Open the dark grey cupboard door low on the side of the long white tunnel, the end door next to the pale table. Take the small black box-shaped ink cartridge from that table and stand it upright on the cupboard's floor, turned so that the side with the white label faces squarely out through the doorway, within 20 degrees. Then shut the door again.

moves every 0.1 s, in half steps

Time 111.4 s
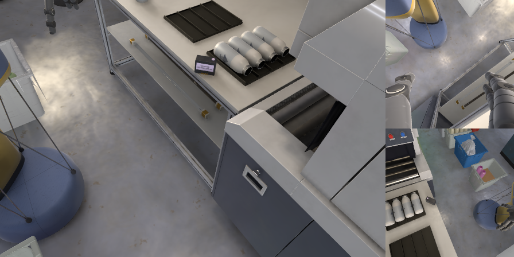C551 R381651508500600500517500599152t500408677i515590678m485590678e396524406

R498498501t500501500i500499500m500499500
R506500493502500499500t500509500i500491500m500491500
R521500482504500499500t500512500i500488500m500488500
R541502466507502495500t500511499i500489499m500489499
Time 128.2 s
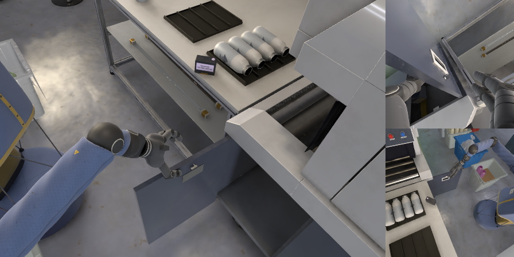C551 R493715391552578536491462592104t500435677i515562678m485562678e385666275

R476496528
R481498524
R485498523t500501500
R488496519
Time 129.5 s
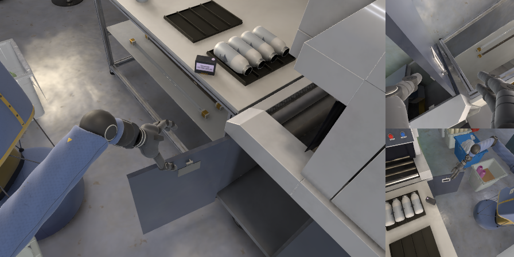C551 R489707396551578537491462592127t500423677i515573678m485574678e386663277

R510428526500488496500
R522440566500474487500
R535458594500466483500
R540466607502464482500
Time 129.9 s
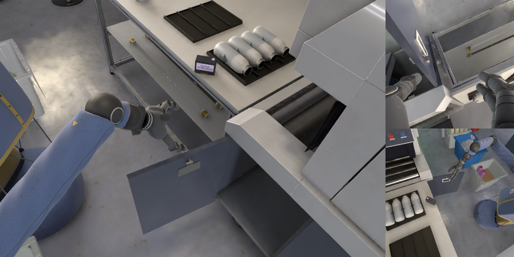C551 R495696411550573547470464588127t500424677i515574678m485574678e392658283

R538470609504462482500e543508548
R536474608503460480500
R538474608504456475500
R538476609507454472500
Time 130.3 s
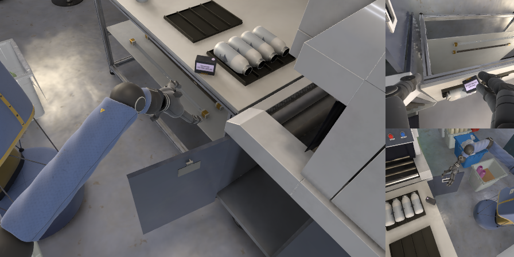C551 R504690435543565563438470573128t500424677i515574678m485574678e403659295

R538478608509452471500
R538476608508450469500e541518559
R540474607509454467500
R538472608509456467500
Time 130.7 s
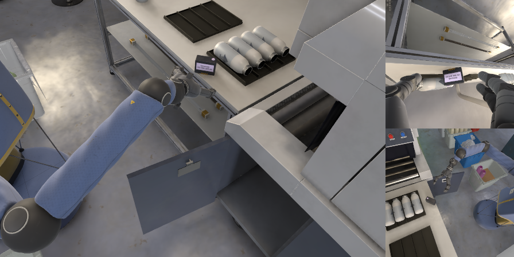C551 R512685459529553580411484543128t500424677i515574678m485574678e412662310

R534478596509464471500
R529480583508472476500
R521488563508480480500
R514494544505486485500
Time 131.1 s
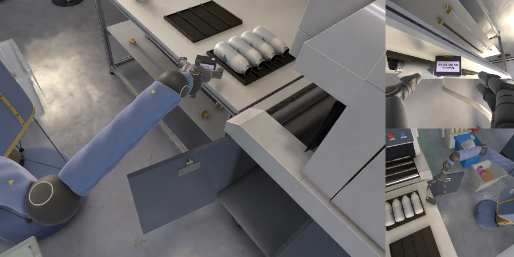C551 R518681476520545587403498524128t500424677i515574678m485574678e420663325

R506498523504492492500
hold
R497500503500500500500
hold
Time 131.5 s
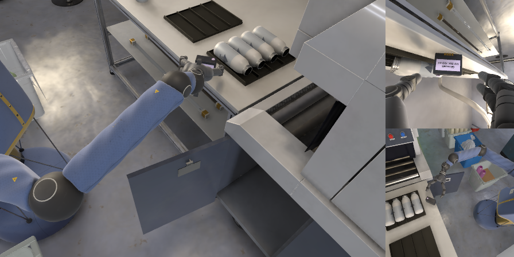C551 R518681478519544588402500521128t500424677i515574678m485574678e421663327

hold
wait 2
R498500501
hold
hold
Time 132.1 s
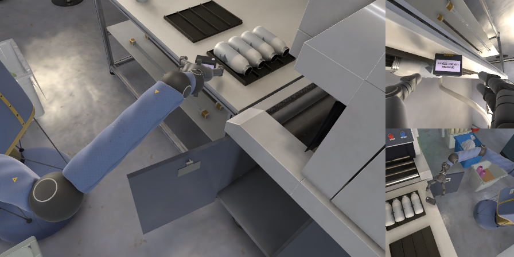C551 R518682477519544588402500521128t500424677i515574678m485574678e421663327

R498498501
hold
R500500504t500506500i500495500m500495500
R504508518
R509518531i500495500m500495500
R513526540t500502500i500495500m500495500
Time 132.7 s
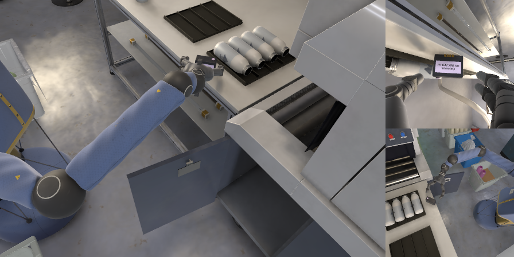C551 R520684481519544588402500521118t500429677i515570678m485570678e422664330

R514528544i500495500m500495500e514508538
R511526547t500502500i500495500m500495500e515512539
R507520542t500503500i500495500m500495500e512514538
R504518535t500504500i500495500m500495500
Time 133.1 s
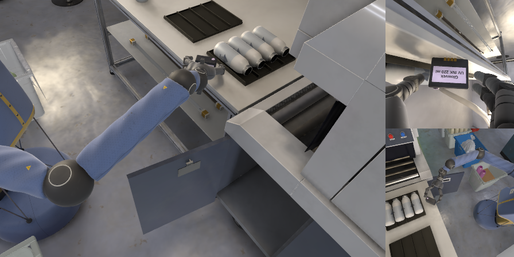C551 R522690490519544588402500521110t500431677i515564678m485564678e425666339

R505512526t500504500i500495500m500495500
R502504516t500504500i500495500m500495500
Rt500504500i500495500m500495500
R498498501t500504500i500495500m500495500
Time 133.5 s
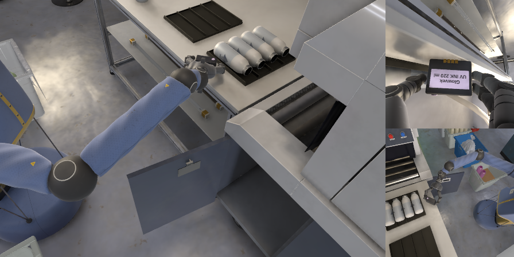C551 R523692493519544588402500521099t500436677i515558678m485558678e426667342

Rt500504500i500495500m500495500
Rt500504500i500495500m500495500
Rt500504500i500495500m500495500
Rt500504500i500495500m500495500
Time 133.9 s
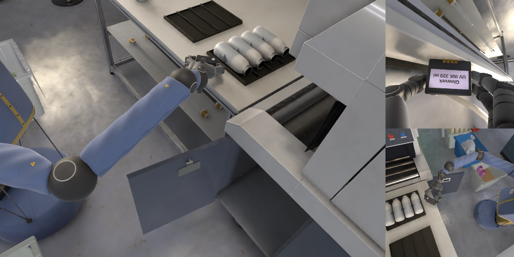C551 R523692493519544588402500521089t500441677i515553678m485553678e426667342

Rt500504500i500495500m500495500
R498492501i500497500m500497500
R497476499t500510500i500493500m500493500
R497456491494502500500t500516499i500489499m500489499
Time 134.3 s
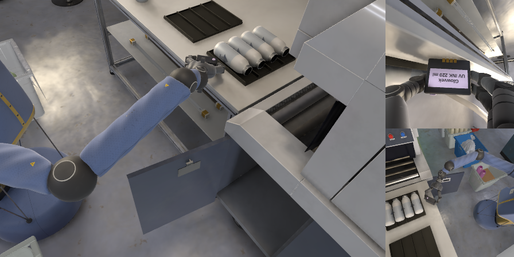C551 R523691493519544588402500521086t500442677i515551678m485551678e426666341

R496436472484504502500t500516499i500489499
R496426450474504503500t500517499i500487499m500487499
R498432426461506504500m500486499e485382516
R498444409453508505500e477368524
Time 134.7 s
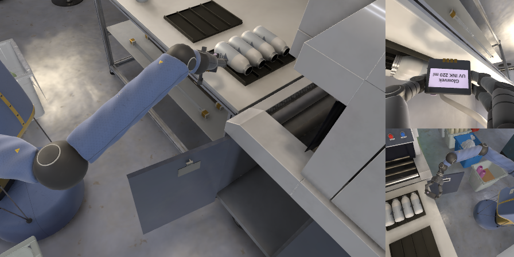C551 R523678482521559578403502525084t500443676i515550678m485550678e423646342

R500456396449512502500
R504464385449516500500
R507474382450520497500
R512482383453524494500
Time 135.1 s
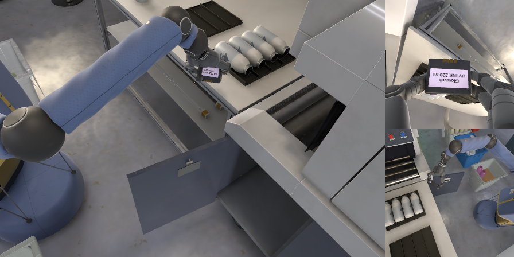C551 R524671457529582550407512533084t500443676i515550678m485550678e416621344

R512490383458526490500
R513498380464528488500e473450491
R514506382472528487500e475470473
R516514381479530482500e479488455
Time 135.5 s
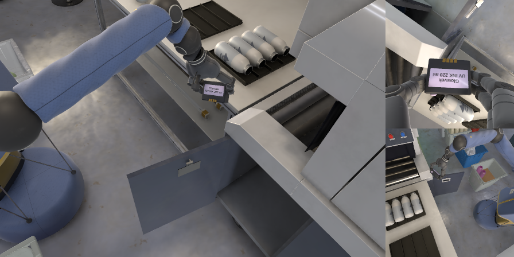C551 R528671429543588521417530546084t500443676i515550678m485550678e410609340

R517528385486530480500e481508437
R518536389495528481500e488536421
R518548393503526480500e489560406
R520560399509522479500e483568397
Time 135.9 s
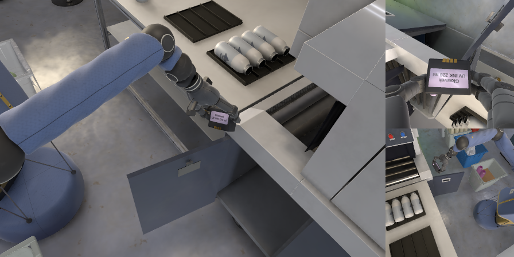C551 R533679404559581506434543561084t500443676i515550678m485550678e405615322

R520574405518518480500e479582391
R522582415525514480500e474596390
R526592426530510483500e472610395
R528598438532506484500e472616406
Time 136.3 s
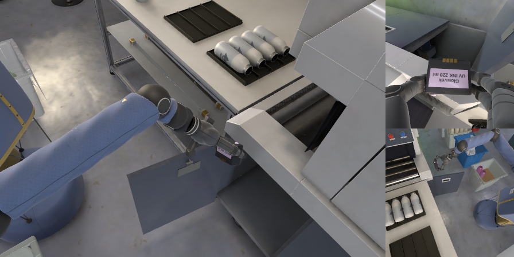C551 R539697385570570512448540575084t500443676i515550678m485550678e400634299

R535606451535504485500e475626420
R538608465536500487500e479630437
R545612477534496489500e490626461
R552610489533494492500e501618485
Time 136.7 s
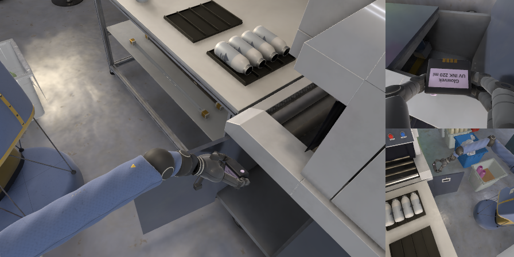C551 R548722376576559527451523584084t500443676i515550678m485550678e396660286

R559604504531494493500e513614506
R568600515527494492500e526610529
R574594528523494494500e538600552
R576588538519494495500e551592573
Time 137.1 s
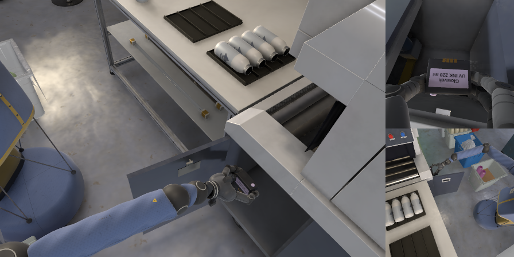C551 R563744378576550542449507585084t500443676i515550678m485550678e401681292

R582578549516496496500e556582592
R584566554511498496500e559568608
R577554557
R563538549503502497500
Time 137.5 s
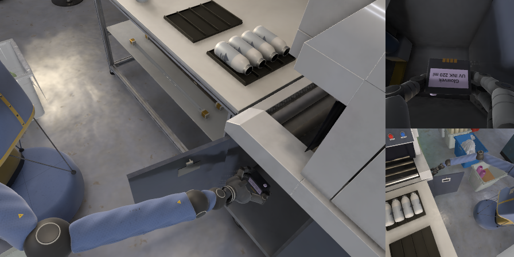C551 R580761388576545548446500584084t500443676i515550678m485550678e413695313

R546520538
R530514529
R517500517
R503496509
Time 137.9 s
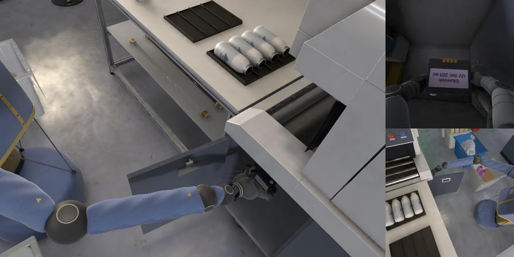C551 R588765394576544548447500585084t500443676i515550678m485550678e418699325

hold
hold
hold
R499496503
hold
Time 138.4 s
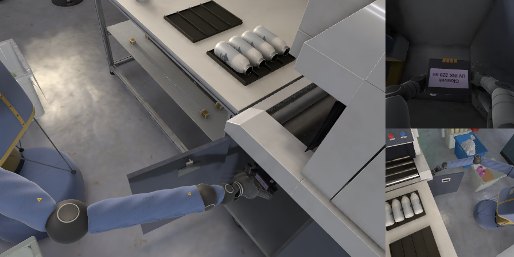C551 R588764395577544547447500585084t500443676i515550678m485550678e418699325

R499494503
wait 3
R498496501
R498502501e504512511
R498510501e504520511
R499520503e504528511
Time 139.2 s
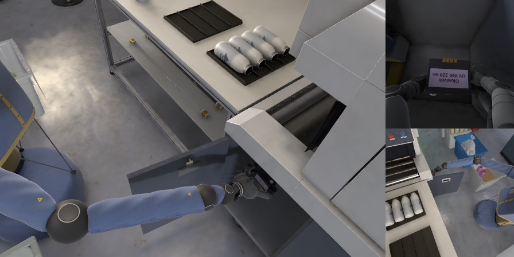C551 R588766394577544547447500585084t500443676i515550678m485550678e418700326

R499526503e504536511
R498530501500500500500e503542509
R498536501e502548512
R498542501e503550514
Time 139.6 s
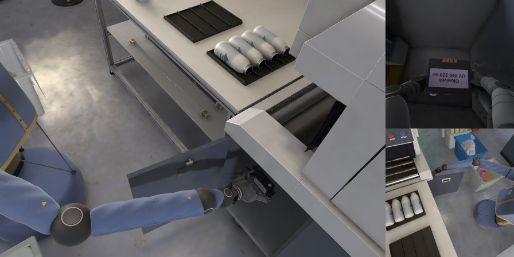C551 R588774394577544547447500585084t500443676i515550678m485550678e418708326

R499538503e502546512
R497536503e503546509
R497534503e503546509
R498532501e503544509
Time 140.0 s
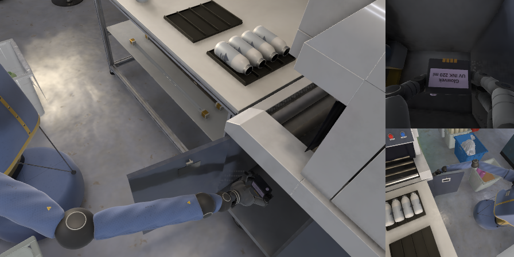C551 R588784395577544547447500585084t500443676i515550678m485550678e418717326

R498534501e503546509
R498538501e503548509
R498540501e503550509
R498538501e502550510
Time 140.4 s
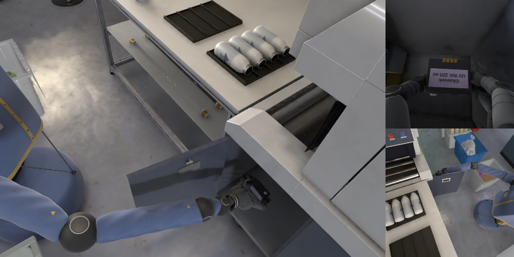C551 R588793394577544547447500585084t500443676i515550678m485550678e418726326

R498530501e502544510
R498526501e503538509
R499526503e503536509
R499530503e503540509
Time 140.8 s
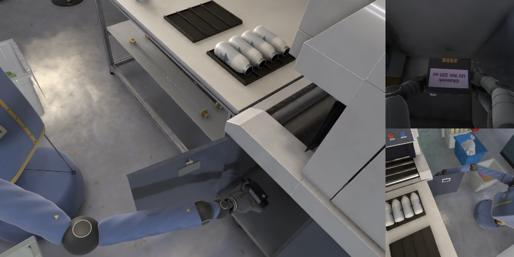C551 R588800395577544547447500585084t500443676i515550678m485550678e418734326

R498532501e503544508
R498536501e503548508
R498538501e502550510
R498530501e503542509
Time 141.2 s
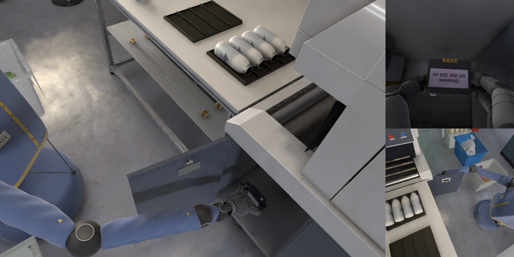C551 R588809395576544547447500585084t500443676i515550678m485550678e418743326

R498526501e503538509
R498522501e503534508
R498528501e503538509
R500526500e503538509
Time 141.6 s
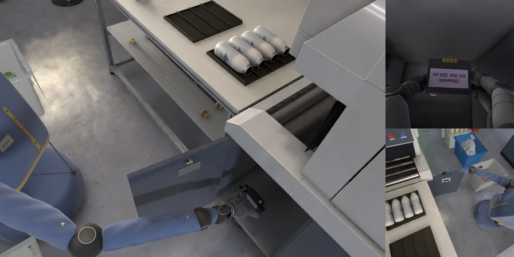C551 R588816394577544547447500585084t500443676i515550678m485550678e418750326

R499530503e503540508
R498536501e503546508
R498534501e503546508
R498532501e503544508
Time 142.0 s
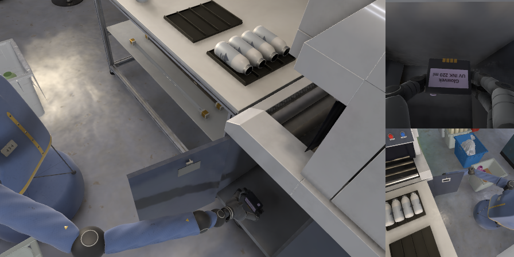C551 R588824395576544547447500585084t500443676i515550678m485550678e418758326

R498532501e503544508
R498532501e503544508
R500534500e503544509
R500534500e503546509
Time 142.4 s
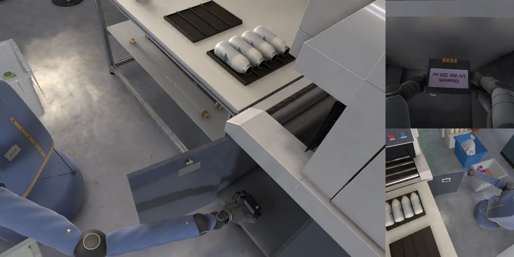C551 R588833395577544547447500585084t500443676i515550678m485550678e418766327

R498536501e503546508
R498534501e502544506
R498530501e502544506
R498526501e502542506
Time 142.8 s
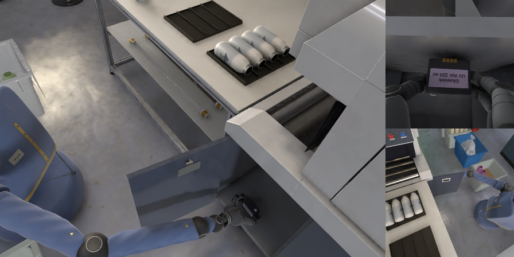C551 R588841395577544547447500585084t500443676i515550678m485550678e418775326

R498520501e503534503
R498514501e504526505
R500504500e503518508
hold
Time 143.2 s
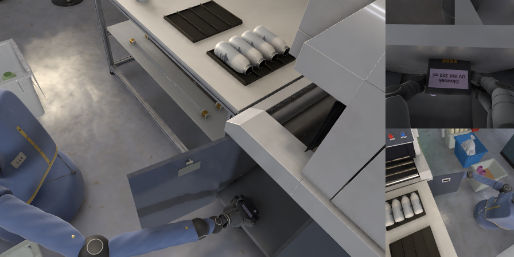C551 R588844395577544547447500585084t500443676i515550678m485550678e418779326

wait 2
R498504501t500508500i500493500m500493500
Rt500499500i500499500m500499500
Rt500499500i500501500m500501500
Rt500498500i500503500m500503500
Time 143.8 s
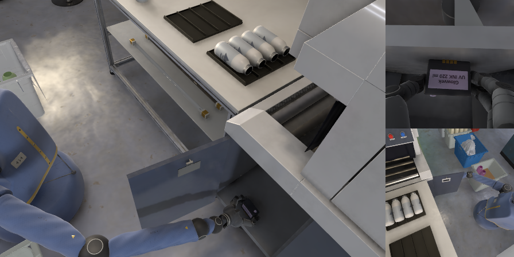C551 R588845395576544547447500585088t500441676i515552678m485552678e418780326

Rt500497500i500504500m500504500
Rt500493500i500511500m500510500
Rt500492500i500512500m500512500
Rt500496500i500509500m500509500
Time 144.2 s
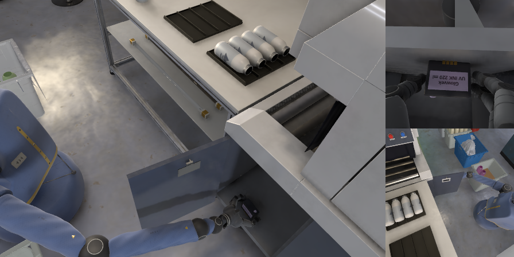C551 R588845395577544547447500585106t500434677i515563678m485562678e418780326

hold
Ri500501500
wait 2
R492492496
R481486490
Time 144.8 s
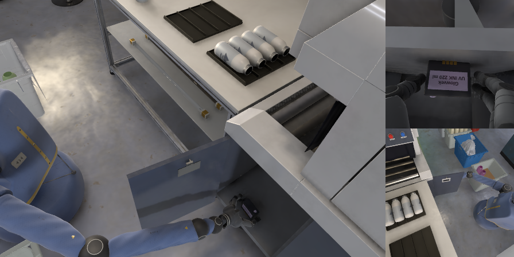C551 R588845394577544547447500585107t500434677i515564678m485564678e418780325

R469478480
R456472474
R456472474
R464476479
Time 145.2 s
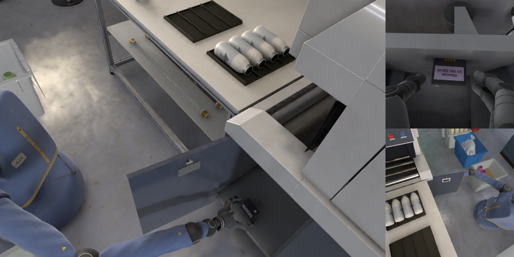C551 R579840389577543547448500585107t500434677i515564678m485564678e412777312

R479486489
hold
hold
hold
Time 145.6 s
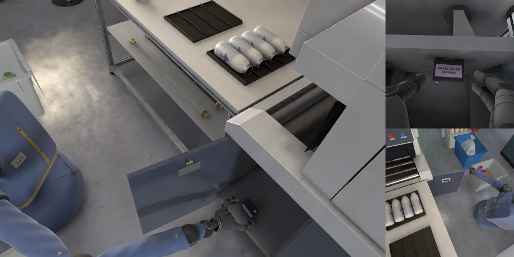C551 R577838388577544547447500585107t500434677i515564678m485564678e410776308

hold
hold
R499496498
hold
R499496498
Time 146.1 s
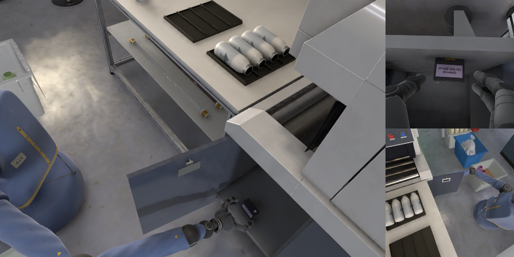C551 R577838387577544547447500585107t500434677i515564678m485564678e410776308

hold
hold
R490480495t500509500i500492500m500493500
R479460491t500512500i500489500m500489500
R468436484t500511500i500489500m500489500e481466460
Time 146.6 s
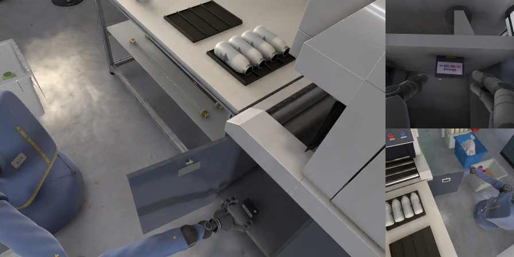C551 R575835386577544547448500585094t500441677i515558678m485559678e408774305

R460420479501500502500t500506500i500488500m500489500
R452400473t500503500i500488500m500488500
R445392473501498502500t500504500i500488500m500488500
R443384474501496504500t500508500i500488500m500488500e458440443
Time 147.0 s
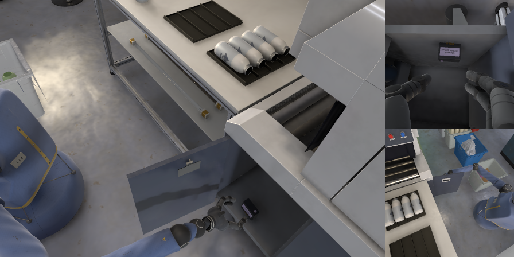C551 R564815380577544547448499585074t500448677i515544678m485545678e400763292

R444382476501494504500t500512500i500488500m500488500e462438450
R444380476503492503500t500512500i500488500m500487500
R447382479503490503500t500512500i500487500m500487500
R451382478504488505500t500512500i500487500m500487500e467442469
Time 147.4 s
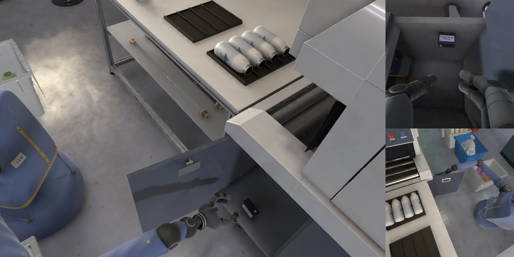C551 R552790375574544551444497583045t500462677i515530678m485530679e391750281

R454374479505486507500t500512500i500487500m500487500e469438475
R458372479505484507500t500512500i500494500m500494500e474442482
R463372480505484509500t500512500i500495500m500494500e482442492
R466374478506484511500t500502499i500496499m500496499e490438502
